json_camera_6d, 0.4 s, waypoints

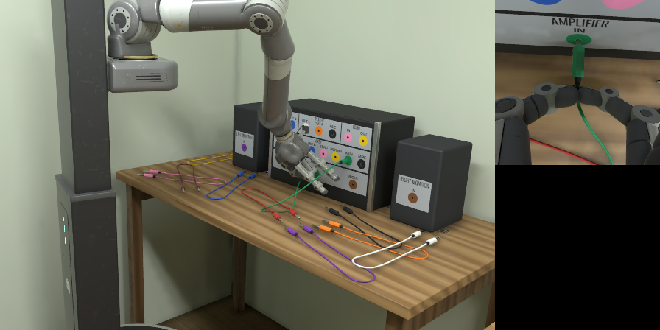R 189 42 1849, 38 73 57, 66 22 -72, 0, tips 0 -11 158, 30 122 159, 0 9 160, -30 117 163. Camera 599, 3 -96 -27
{"arm": {"position": [0.189, 0.042, 1.849], "rotation": [0.649, -0.649, 0.396, 0.659, 0.221, -0.719], "gripper": 0.000, "thumb": [0.000, -0.011, 0.158], "index": [0.030, 0.122, 0.159], "middle": [0.000, 0.009, 0.160], "ring": [-0.030, 0.117, 0.163]}}

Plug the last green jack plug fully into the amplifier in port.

{"arm": {"position": [0.207, 0.037, 1.863], "rotation": [0.646, -0.652, 0.395, 0.660, 0.218, -0.719], "gripper": 0.000, "thumb": [0.000, 0.009, 0.144], "index": [0.030, 0.109, 0.169], "middle": [0.000, -0.024, 0.135], "ring": [-0.030, 0.109, 0.169]}}
